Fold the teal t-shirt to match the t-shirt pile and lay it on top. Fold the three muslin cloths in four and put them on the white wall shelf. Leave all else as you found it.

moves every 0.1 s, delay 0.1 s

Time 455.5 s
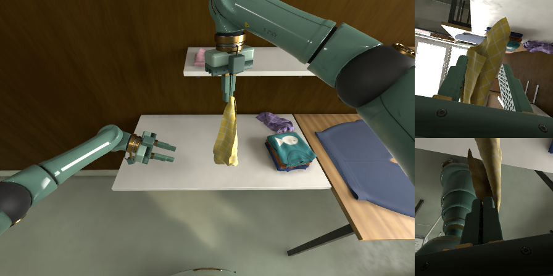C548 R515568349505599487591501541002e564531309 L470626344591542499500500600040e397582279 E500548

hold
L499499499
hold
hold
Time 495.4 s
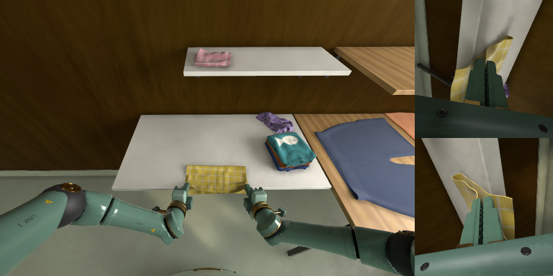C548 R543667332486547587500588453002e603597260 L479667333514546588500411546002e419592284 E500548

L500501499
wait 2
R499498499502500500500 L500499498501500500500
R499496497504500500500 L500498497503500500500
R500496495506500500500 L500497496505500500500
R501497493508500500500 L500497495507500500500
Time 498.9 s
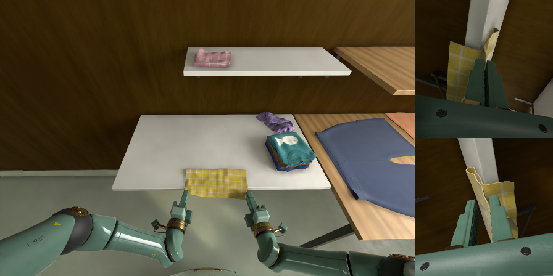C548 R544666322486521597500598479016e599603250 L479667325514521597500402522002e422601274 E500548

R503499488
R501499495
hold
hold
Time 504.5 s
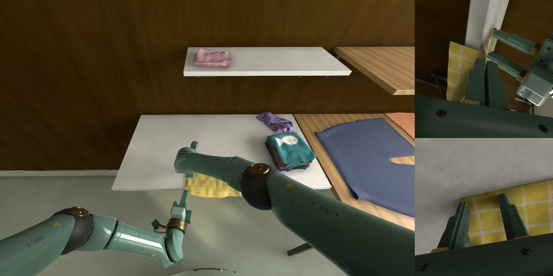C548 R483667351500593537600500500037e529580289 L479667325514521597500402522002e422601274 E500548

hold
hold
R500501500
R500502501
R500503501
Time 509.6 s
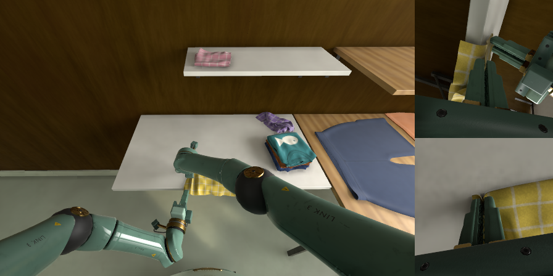C548 R482668352500593538600500500004e526580287 L479667325514521597500402522002e423601274 E500548

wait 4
R502503500
hold
R502502499
hold
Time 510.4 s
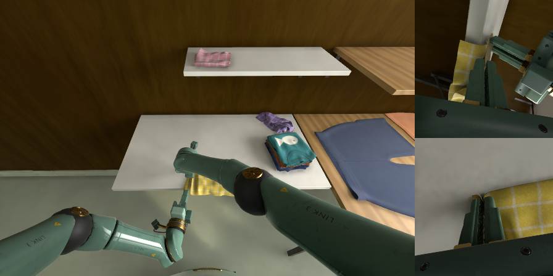C548 R482668352500593538600500500004e526580287 L479667325514521597500402521002e422601274 E500548

hold
hold
hold
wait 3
R502503500
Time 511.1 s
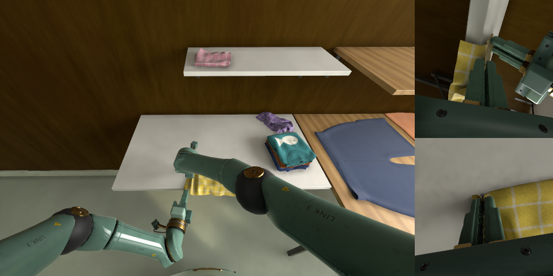C548 R482668352500593538600500500004e526580287 L479667325514521597500402522002e422601274 E500548

hold
R502502499
hold
hold
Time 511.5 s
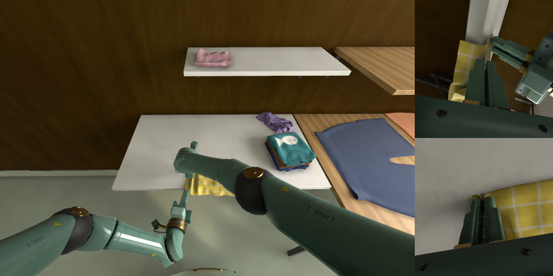C548 R482668352500593538600500500004e526580287 L479667325514521597500402522002e423601274 E500548

hold
hold
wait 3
R502503500
hold
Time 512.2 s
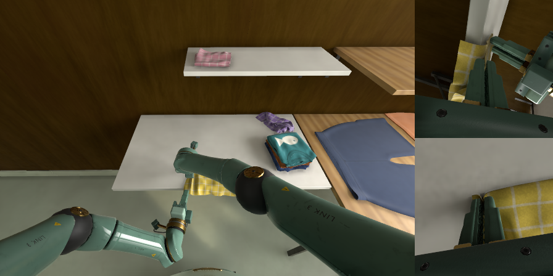C548 R482668352500593538600500500004e526580287 L479667325514521597500402522002e422601274 E500548

R502502499
hold
hold
hold
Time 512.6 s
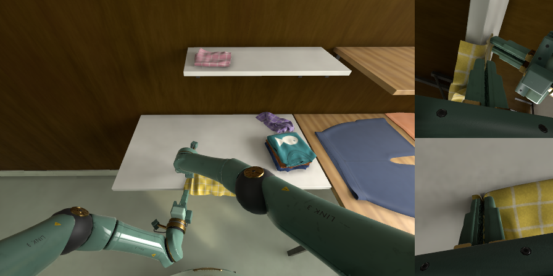C548 R482668352500593538600500500004e526580288 L479667325514521597500402522002e423601274 E500548

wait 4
R502503500
hold
R502502499
hold
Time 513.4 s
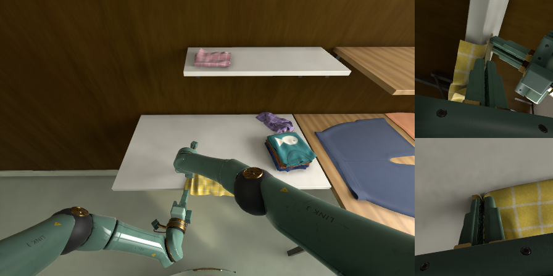C548 R482668352500593538600500500004e525580287 L479667325514521597500402521002e422601274 E500548

hold
hold
hold
R502501500 L500500500500500500510
L500500499501500500512
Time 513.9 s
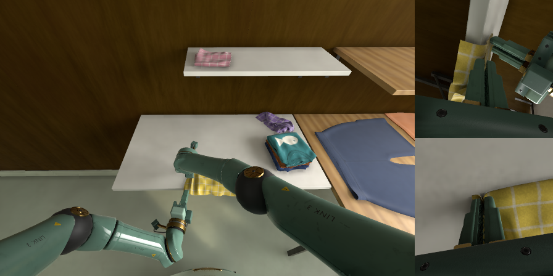C548 R482668352500593538600500500004e526580288 L479667325514521597500402522002e423601274 E500548

R502500500 L499499497503501500500
R502499500501500500500 L499499494505502500504
R502499502503500500500 L498500491506502500500e504505494
R501499503503500500500 L499501489507502500507e506506492
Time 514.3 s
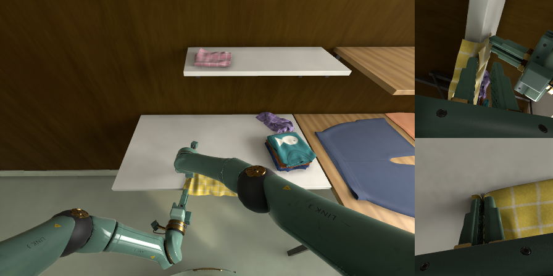C548 R483668352500592539600500500004e529580289 L479667323516517597500401517018e423603272 E500548

R500499503503500500500 L500503489508502499500e508508490
R499499503503500500500 L501505490507502499508e510510488
R500499503503500500500 L502507495507502500500
R500499502502500500500 L502507498506502500505
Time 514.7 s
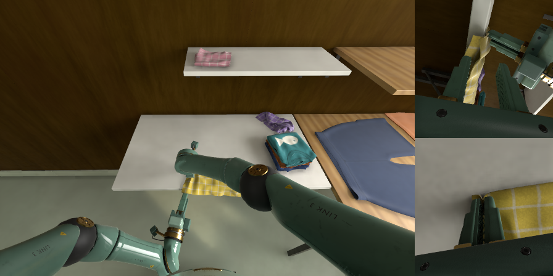C548 R483667354500590543600500500004e528580289 L479668319519506598500400507033e427606267 E500548

R501500502502500500500 L502506500505502500500
R500500501 L502504501503501500500
L501503501
hold
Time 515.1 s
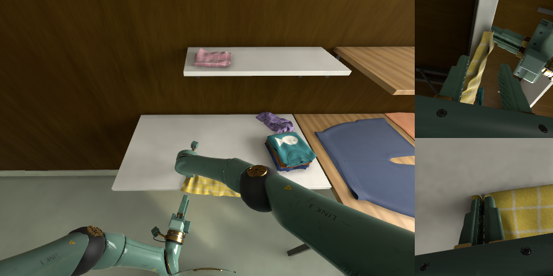C548 R483667354500589545600500500004e528580288 L479671320521500598500400500038e432608265 E500548

L500500500500500500500
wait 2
L498500503
L496500507500500500497
L494500511
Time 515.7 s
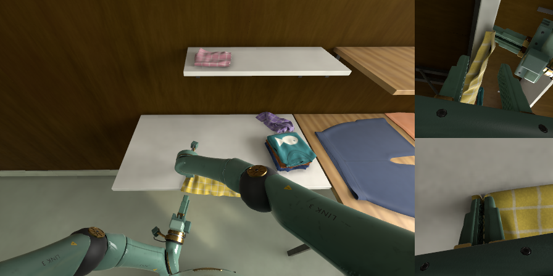C548 R483667354500589545600500500004e528580288 L479671321521500598500400500037e431608265 E500548

L494500512
L495499513
L496499512500501500495
L498499511
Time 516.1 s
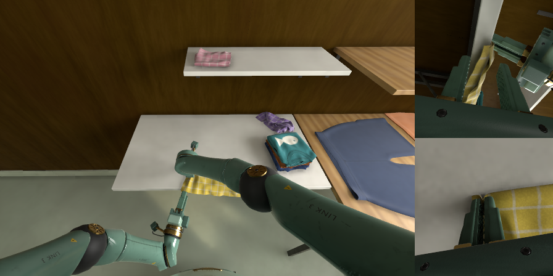C548 R483667354500589545600500500004e528580288 L477671326521500598500400500030e431607267 E500548

L499499508500500500489
L500496504
R500500498 L500492501500500500496
R500500496 L500493500
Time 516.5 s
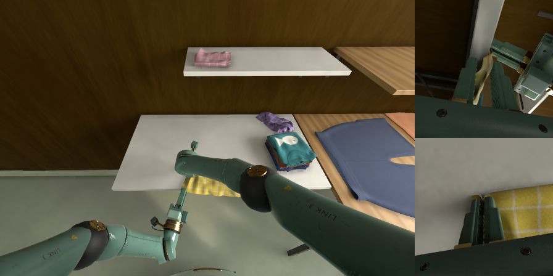C548 R483667354500589545600500500004e529580289 L476670329521500598500400500015e430606269 E500548

R500500495 L500496500
R501500495
R500499496
hold
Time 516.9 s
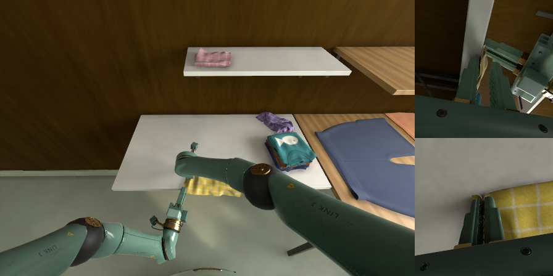C548 R482667352500589545600500500004e531580290 L476668329522500598500400500015e429605269 E500548

R501500499
hold
hold
hold
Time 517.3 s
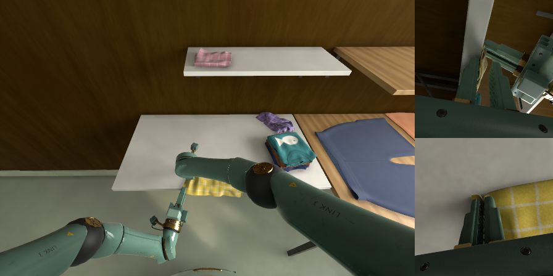C548 R483667352500589545600500500004e532580290 L476668329522500598500400500015e429605269 E500548

hold
hold
L500501500500499501495
L500502499500499501485
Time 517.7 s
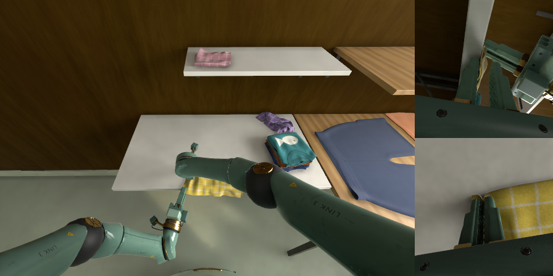C548 R483667352500589545600500500004e532580290 L476668329522500598500400500015e429606269 E500548

L500503499
hold
L500501500
hold
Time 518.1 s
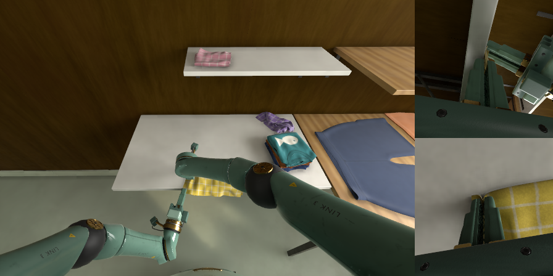C548 R483667352500589545600500500004e532580290 L476669329521500598501400500003e430606268 E500548

hold
hold
hold
hold
